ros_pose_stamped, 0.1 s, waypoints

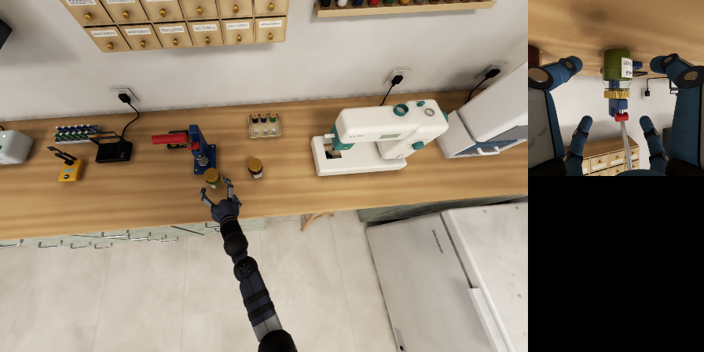R 500 109 1008, 83 18 -52, 21 77 60, 112, tips 0 -64 146, 65 0 147, 0 64 147, -64 0 147. Base. Head -13 68. Camera 255 -13 1738, 36 -9 -93, -23 -97 0
pose: {position: {x: 0.5003, y: 0.1093, z: 1.0078}, orientation: {x: 0.247, y: 0.837, z: 0.235, w: 0.427}}
gripper: {position: 0.1121}
thumb: {thumb_x: 0.0000, thumb_y: -0.0643, thumb_z: 0.1465}
index: {index_x: 0.0646, index_y: 0.0004, index_z: 0.1465}
middle: {middle_x: 0.0002, middle_y: 0.0638, middle_z: 0.1466}
ring: {ring_x: -0.0636, ring_y: -0.0003, ring_z: 0.1467}
base: {forward: 0.0000, left: 0.0000, turn_left: 0.000}
head: {pan: -0.234, tilt: 1.194}

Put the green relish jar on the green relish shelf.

pose: {position: {x: 0.5237, y: 0.1171, z: 1.0078}, orientation: {x: 0.245, y: 0.839, z: 0.235, w: 0.426}}
gripper: {position: 0.1127}
index: {index_x: 0.0656, index_y: 0.0004, index_z: 0.1464}
middle: {middle_x: 0.0002, middle_y: 0.0641, middle_z: 0.1466}
ring: {ring_x: -0.0639, ring_y: -0.0002, ring_z: 0.1467}
base: {forward: -0.0001, left: -0.0001, turn_left: 0.000}
